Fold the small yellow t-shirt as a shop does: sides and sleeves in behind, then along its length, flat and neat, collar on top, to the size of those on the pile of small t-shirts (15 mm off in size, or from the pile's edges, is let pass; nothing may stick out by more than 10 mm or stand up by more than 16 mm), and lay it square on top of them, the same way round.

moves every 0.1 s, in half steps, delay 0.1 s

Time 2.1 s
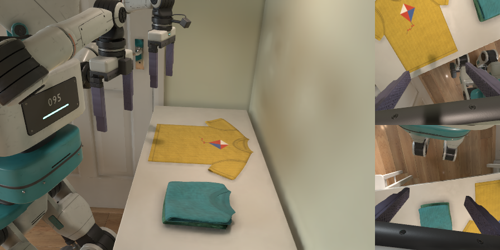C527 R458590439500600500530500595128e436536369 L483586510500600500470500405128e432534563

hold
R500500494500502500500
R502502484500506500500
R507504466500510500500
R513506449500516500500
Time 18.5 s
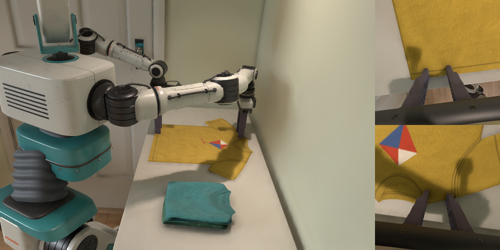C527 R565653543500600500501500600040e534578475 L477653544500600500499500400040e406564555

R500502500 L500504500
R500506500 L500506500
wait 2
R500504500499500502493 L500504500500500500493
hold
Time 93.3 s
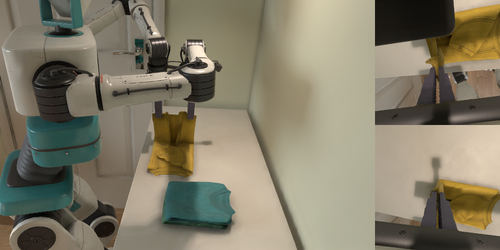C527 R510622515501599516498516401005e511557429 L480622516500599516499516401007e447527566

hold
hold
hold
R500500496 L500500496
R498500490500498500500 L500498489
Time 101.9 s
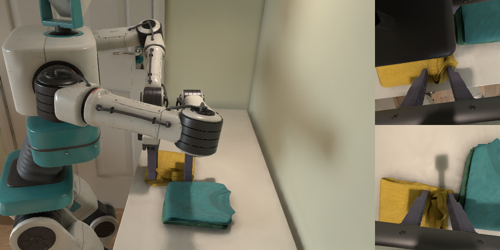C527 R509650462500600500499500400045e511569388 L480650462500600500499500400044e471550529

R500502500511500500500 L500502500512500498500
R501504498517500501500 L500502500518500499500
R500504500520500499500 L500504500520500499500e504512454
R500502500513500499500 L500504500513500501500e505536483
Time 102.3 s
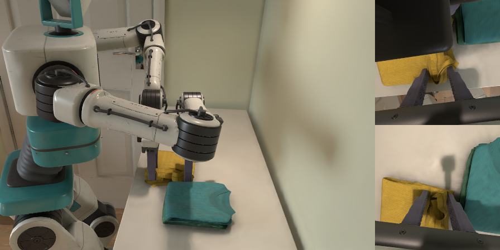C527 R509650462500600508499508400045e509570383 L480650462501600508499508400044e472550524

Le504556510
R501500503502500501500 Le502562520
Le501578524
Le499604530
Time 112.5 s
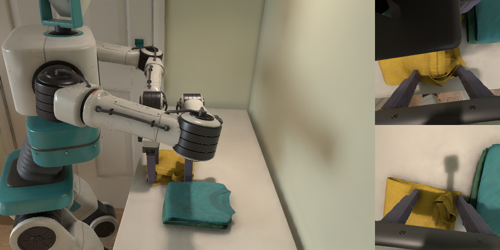C527 R509652467500600510499510400086e511571387 L480652467500600508498508400086e470574536

hold
hold
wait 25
R499504502499500502505 L501500503498500499504
R501504503 L501500503500500500500
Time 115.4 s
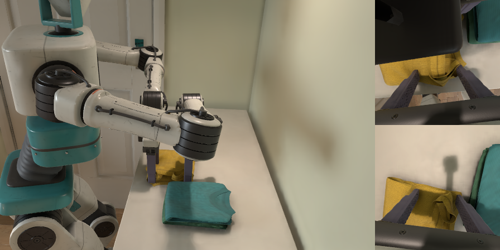C527 R509652467501600509499509400086e511571387 L480652467500600508498508400086e470574536

R500504504500500500509 L500502504500500500508
R500504504 L500502504
R500504504502500501504 L500502504500500500504
R500504504 L500502504
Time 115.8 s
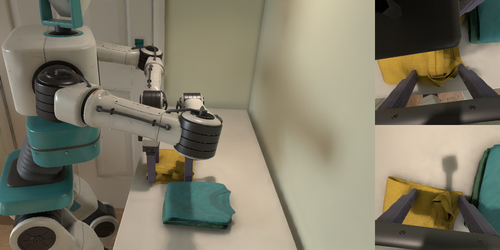C527 R509652468500600509499509400098e511571388 L480652468501600508498508400098e470574537

R500504504500500500504 L500502504500500500504
R500504506 L501500507
R500504504500500500504 L502500505499500502504
R500504504500500500500 L500502504
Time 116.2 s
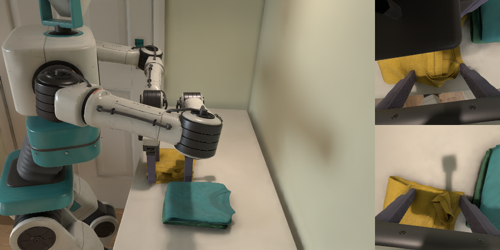C527 R509652469500600509499509400105e511571389 L480652469501600508498508400105e470574537

R500504504500500500505 L498502504498498499505
R500504506500500500500 L500502504
L500502504
R501504503 L501502503499500502500
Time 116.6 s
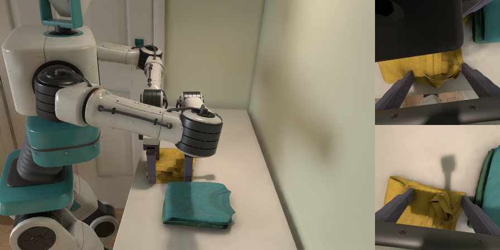C527 R509652470500600509499509400110e511571390 L480652470501600507499507400110e469574539

hold
R501504503500500500500
hold
L499500502
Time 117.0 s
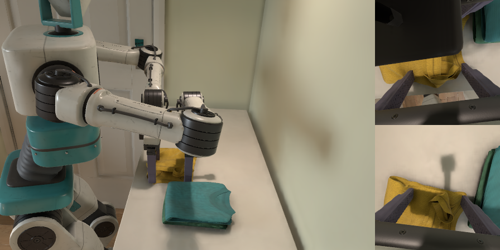C527 R509652470500600508499508400110e512571391 L480652470500600507499507400110e469574539

R500498500 L499496502
R500492500500500500500 L500490500498500499500
R500484500 L501482498
R499474502497500501500 L500474500497500501500
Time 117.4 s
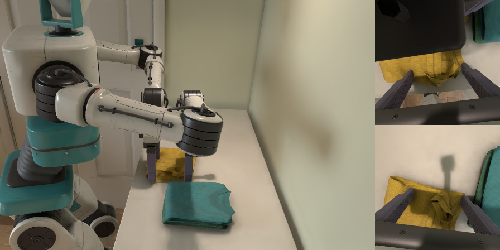C527 R509651470501600508499508400110e512570391 L480651470500600506499506400110e469574540

R499470502 L500470500497500501500
R500472500497500501500 L500470500496500498500
R500476500496500500500 L499476502
R500482504496500498460 L500484504497500501460
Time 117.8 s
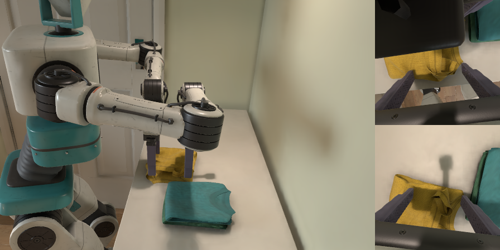C527 R509645470500600506499506400110e512568391 L480645470501600504499504400110e469571541

R501486513496500498500 L502488512495500502500
R500490522496500500460 L502490520496500500460
R500492532496500500500 L502492531496500500460
R501494535496500500460 L503494536496500500460
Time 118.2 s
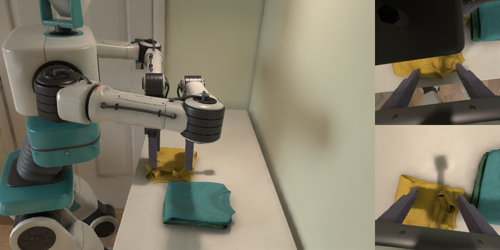C527 R509642473500600503499503400083e513566396 L481642474500600501499501400077e468570546

R500498530496500500460 L502496531496500500460e485494537
R500500526496500500460 L500500526496500500465e485492535
R501508520494500500500e501496535 L500508522496500500500e485502531
R500514515494500500500 L499514517494500500500
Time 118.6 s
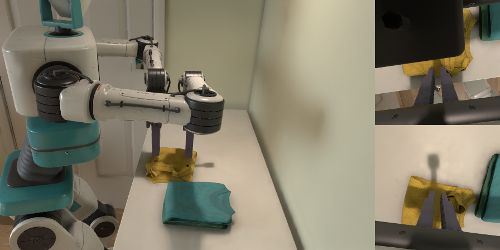C527 R509642480500600499499499400014e514566405 L481641480500600497499497400014e465569554

R500518511496500500500 L499520513494500500500
R500522506496500500500 L501522509496500500500
R501520503 L500520504
R500518500 L501518503
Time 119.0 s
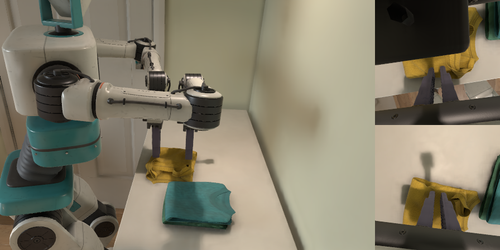C527 R509646482500600495499495400014e514566411 L481646483500600493499493400014e461572559

R500518500 L500518500
R500518500 L501518498
R500516500 L500518500
R500514500 L500516500
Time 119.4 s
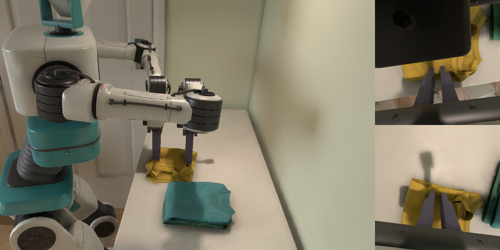C527 R509650482500600495499495400014e514568411 L481649483500600493499493400014e461574559

R500510500 L500510500
R500506500 L500508500
R500504500
hold
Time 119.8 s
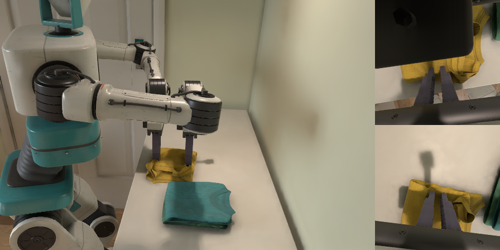C527 R509651482500600495499495400014e513569412 L481651483500600493499493400014e461575559

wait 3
R501502498498500499509 L501502498497500501509
R501502498498500499517 L500502496497500501517
R500502494497500501500 L499502493497500501500
R501502492497500501513 L499502493498500499515
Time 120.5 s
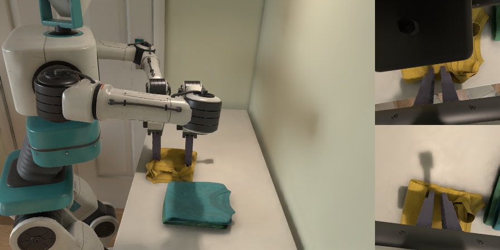C527 R509651482500600494499494400026e513570412 L481651482500600492499492400023e461576559

R500502489 L499504493498500499500
R499502491498500499509 L499504491497500501509
R500502489 L500502489
R502502490500500500508 L499504491500500500508
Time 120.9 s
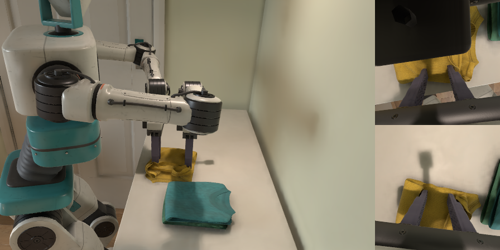C527 R509651480500600493499493400047e513569411 L481651480500600491499491400047e461576559

R500504489 L499504491
R500504489502500501508 L499504491500500500508
R500502489 L498504488
R500502489503500499509 L498504490501500503509
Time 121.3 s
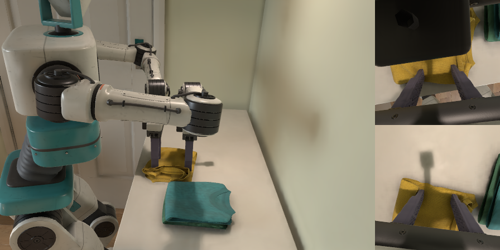C527 R509651478500600494499494400063e514569408 L481651479501600491499491400063e462576557

R500502489 L500504489
R500502489500500500508 L499504491502500501508
R500504489 L498504490
R500502489500500500508 L499504491500500500508
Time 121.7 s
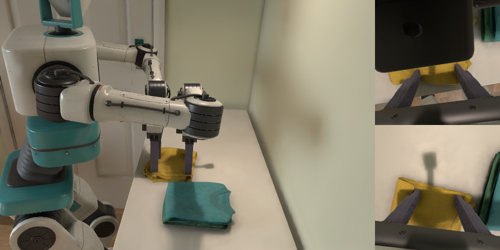C527 R509651476500600495499495400080e514569405 L481651476500600493499493400080e464576554

R500502489 L498504488
R500502489502500501508 L498504488500500500509
R500504489 L498504488
R500502489500500500508 L499504491499500502508
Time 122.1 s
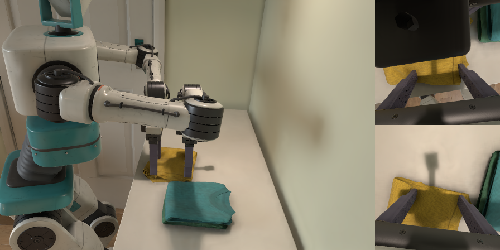C527 R509651474500600497499497400096e513569402 L481651474501600494498494400096e465576552

R500502489 L499504491499500502500
R500502489 L499504491
R500502489 L499504491500500500500
R501502492 L499504491
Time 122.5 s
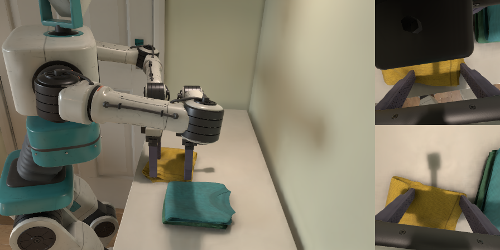C527 R509651472500600497499497400104e513569400 L481651473500600495499495400105e466576549

L499504493
hold
hold
R499502497500502500500 L498502499497502501500
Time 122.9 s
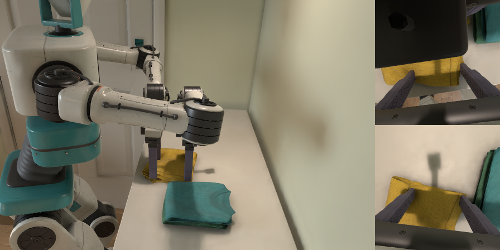C527 R509651471500600497499497400104e513569399 L481651472501600496499496400105e466576548

R499502497500504500500 L497502501497504501500
R496504498498506499500 L494504504497506501500
R494504500498508499500 L492504508497508501500
R490502498497512501500 L490504513497512501500
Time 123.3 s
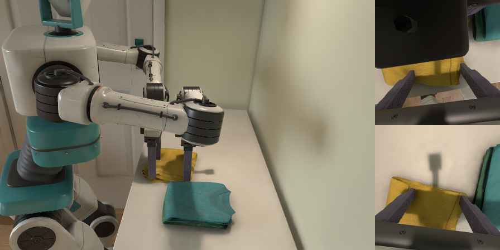C527 R508652471500600498495498400104e513569399 L481651472500600495495495400104e466576549

R487502499499514502500 L489504517499514502500
R485504500500516500500 L488504519499516502500
R485504500498518499500 L485504520500518500500
R483502499497520501500 L486504522500520500500
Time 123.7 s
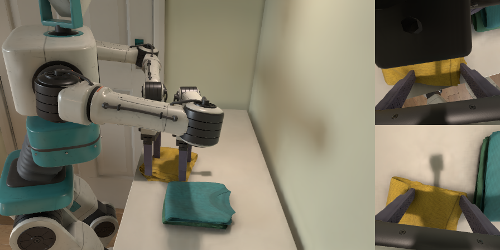C527 R506652471500600498484498401104e513570399 L478651475500600495484495401104e465576552

R480502501499522502500 L486504522499522502500e492490520
R481504499499522502500 L487504521499520502500
R481504499497520501500 L487504521499520502500
R479502498497520501500 L488504519499522502500
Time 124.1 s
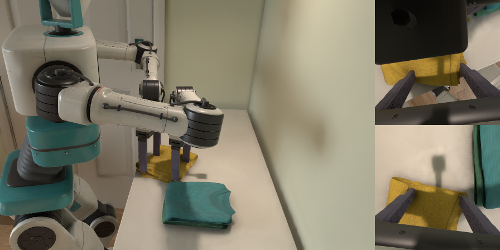C527 R502652471499600498469498405104e513571399 L476651480499600495469495405104e463574556

R480502496499520502500 L488504519499522502500
R481504494500520500500 L489504517499520502500
R481504494498522499500 L489504515499520502500
R479502493497522501500 L489504515499520502500
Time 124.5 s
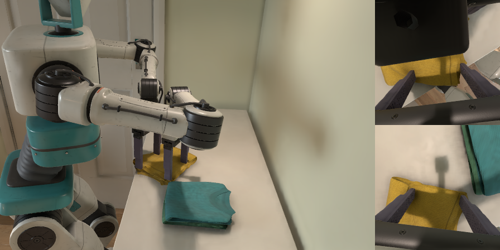C527 R498652470500600498455498411104e513571399 L474651483498600495454495411104e461573559

R479502493499520502500 L489504515499520502500
R479502493499520502500e500498500 L490504513499522502500
R478502495497522501500 L490504513499522502500
R478502495497522501500 L490504513499520502500
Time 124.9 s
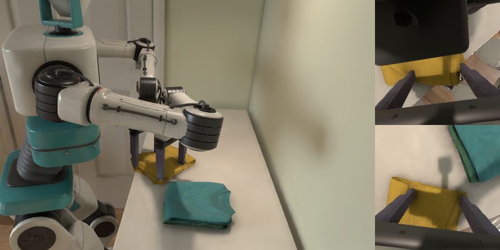C527 R494651469499600498441498419104e513572398 L472651486498600495441495420104e460573562

R479504493499520502500 L493504512499520502500
R480504492499520502500 L494504510501520503500
R479502493499522502500 L494504510501520503500
R479502493497520501500 L494504510499520502500
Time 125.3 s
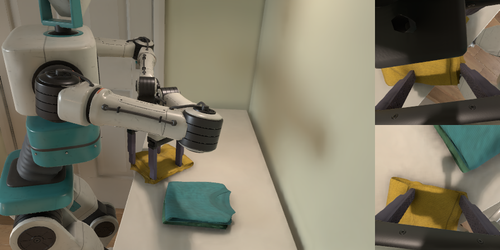C527 R490652468499600499429498429104e513573398 L470651488497600496429495430104e459572563

R479502493497518501500 L495504511499520502500
R480502496499518502500 L496504509499518502500
R484502498499516502500 L496502509499516502500
R487502499499514502500 L497502507499514502500
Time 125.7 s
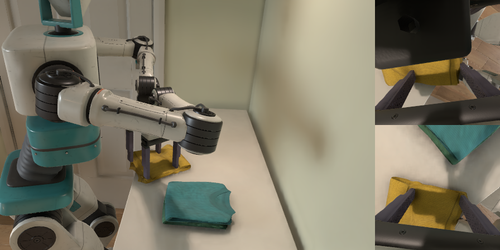C527 R486652467498600499420498440104e512574398 L470651490496600497420495440104e458571564

R489502500499510502500 L498504506499510502500
R492502499499508502500 L498504504499506502500
R494502498 L498504504499504502500
R496504498
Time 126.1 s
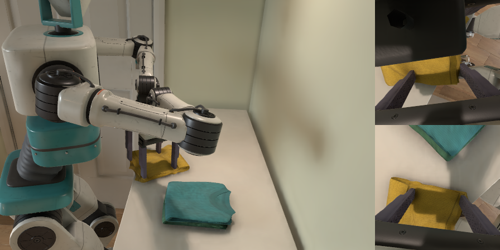C527 R484651467498600499416498446104e512575398 L469651491496600497416495446104e458571565

hold
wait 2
R496502498
hold
R498502499
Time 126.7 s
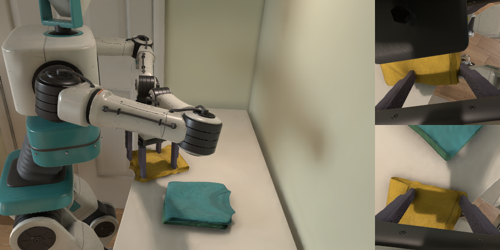C527 R484652467498600499416498446104e512575398 L469651491496600497416495446104e458571566

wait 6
R501502503 L501504503 B499500499
R503502503 L505504504 B497500498
R507502505 L507502505 B496500496
R508502506 L508502506 B495500495
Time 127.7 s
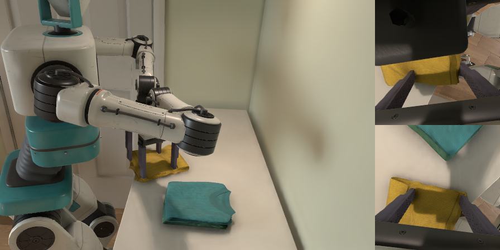C527 R484652467498600499416498446104e512575398 L469651491496600497416495447104e457571565

R510502506 L512504507 B494500494
R513502510497498501500 L513504510500498500500 B492500493
R517504511 L515504511 B491500492
R519504512499496502500 L516504513499498502500 B490500491
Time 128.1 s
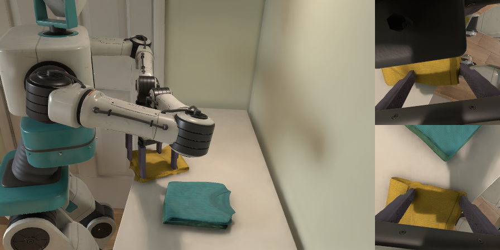C527 R484652466498600498415497447104e508575396 L470651490496600498415496447104e456570564

R520502515 L518502514499496502500 B489500490
R521502517500498500500 L520502515499496502500e494496508 B488500490
R523502518498496499500 L519502517497496501500e494492508 B487500489
R525502519497496501500e503494523 L521504517497496501500 B487500488
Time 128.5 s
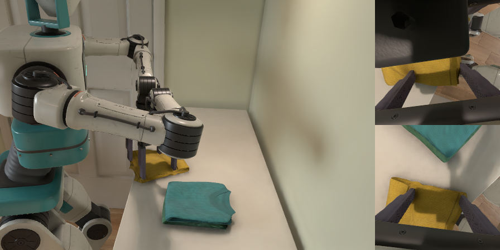C527 R484652466498600499415498448104e502574394 L470651490496600498415495447104e454570563

R526502521499496502500 L523504518499496502500 B486500487
R528504522499496502500 L524502521499496502500 B485500486
R529504525500494500500 L523502523499496502500 B484501486
R529502525500494500500 L523504523499496502500 B484501486
